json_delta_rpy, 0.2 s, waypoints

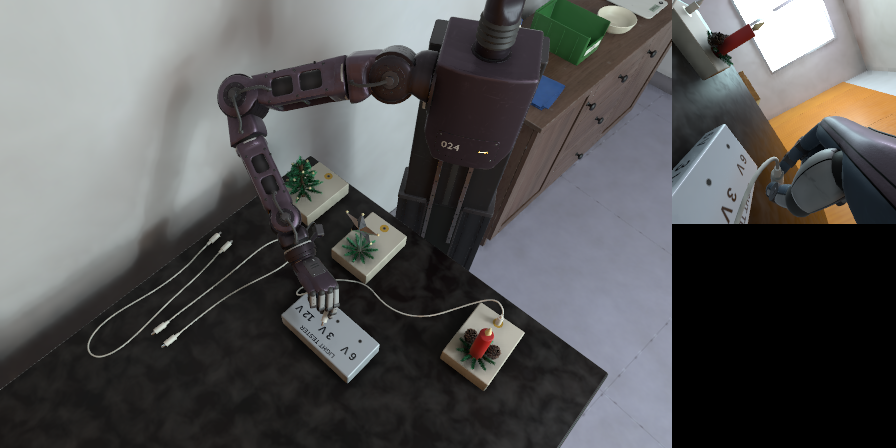R 425 -199 1109, 49 18 -85, 43 80 42, 2, tips 13 31 103, 13 54 105, 5 37 56, -9 35 50, -18 34 45. Base. Camera 856 -52 2071, -55 -16 -82, -28 96 0

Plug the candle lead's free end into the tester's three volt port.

{"arm": {"position": {"x": 1.0, "y": -0.3, "z": 0.2}, "rotation": {"roll": 5.4, "pitch": 5.2, "yaw": -5.3}, "grip": 0.00, "thumb": {"thumb_x": 0.2, "thumb_y": 1.7, "thumb_z": -0.5}, "index": {"index_x": 0.2, "index_y": -1.9, "index_z": -0.4}, "middle": {"middle_x": 0.0, "middle_y": 0.1, "middle_z": 0.3}, "ring": {"ring_x": -0.2, "ring_y": -0.1, "ring_z": -0.8}, "little": {"little_x": 0.4, "little_y": 0.0, "little_z": 0.1}}, "base": {"forward": 0.1, "left": 0.1, "turn_left": 0.0}}
